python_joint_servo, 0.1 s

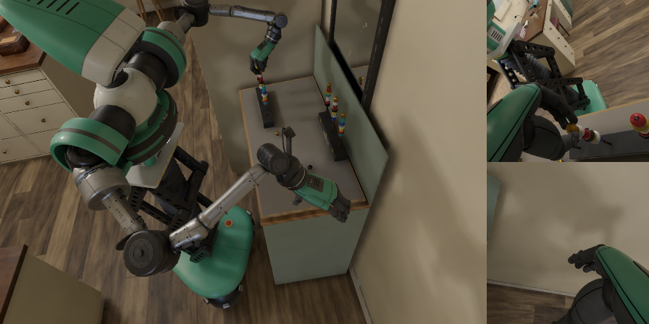R joints 70 41 -57 95 -131 83 -136, 579 -173 1158, 0 0 -100, 100 0 0, 96, tips 15 -12 123, 21 106 124, 4 106 125, -13 107 122, -28 104 102. L joints -37 92 22 83 114 -107 -148, 271 523 1044, 0 -1 -100, 78 62 -1, 9, tips 15 -35 124, 23 -59 125, 6 -59 125, -10 -42 56, -22 -42 51. Torso joints 393. Base. Camera 580 -575 1865, -25 57 -78, 96 23 -14
right.servo_j([1.224, 0.723, -0.996, 1.663, -2.280, 1.452, -2.377])
right.gripper.move(0.096)
right.move_thumb(0.015, -0.012, 0.123)
right.move_index(0.021, 0.106, 0.124)
right.move_middle(0.004, 0.106, 0.125)
right.move_ring(-0.013, 0.107, 0.122)
right.move_little(-0.028, 0.104, 0.102)
left.servo_j([-0.640, 1.614, 0.390, 1.446, 1.988, -1.870, -2.575])
left.gripper.move(0.009)
left.move_thumb(0.015, -0.035, 0.124)
left.move_index(0.023, -0.059, 0.125)
left.move_middle(0.006, -0.059, 0.125)
left.move_ring(-0.010, -0.042, 0.056)
left.move_little(-0.022, -0.042, 0.051)
torso.move(0.393)
base.move(0.000, 0.000, 0.000)

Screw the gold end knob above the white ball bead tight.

right.servo_j([1.224, 0.725, -0.995, 1.668, -2.280, 1.454, -2.375])
left.servo_j([-0.622, 1.583, 0.399, 1.443, 1.984, -1.879, -2.530])
left.gripper.move(0.000)
left.move_thumb(0.015, -0.039, 0.123)
left.move_index(0.023, -0.057, 0.125)
left.move_middle(0.006, -0.057, 0.125)
left.move_ring(-0.011, -0.043, 0.056)
left.move_little(-0.021, -0.042, 0.051)
